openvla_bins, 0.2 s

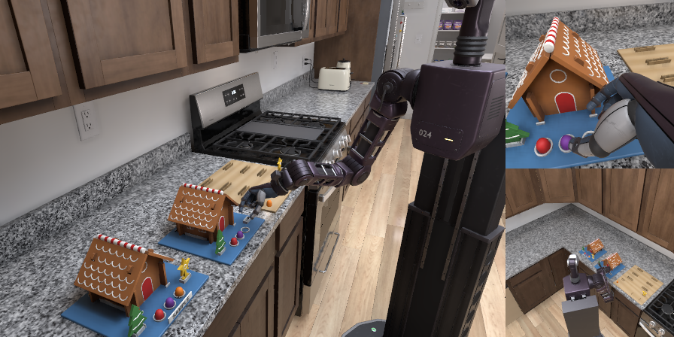R -17 134 1049, -49 87 -10, -63 -27 73, 27, tips 13 12 105, 13 67 105, 5 37 62, -8 34 55, -18 33 49. Base. Camera 1544, -1 -91 -41

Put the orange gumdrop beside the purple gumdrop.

143 105 148 118 113 113 85 128 128 128 128 128 128 128 128 128 128 128 128 128 128 128 128 128 128
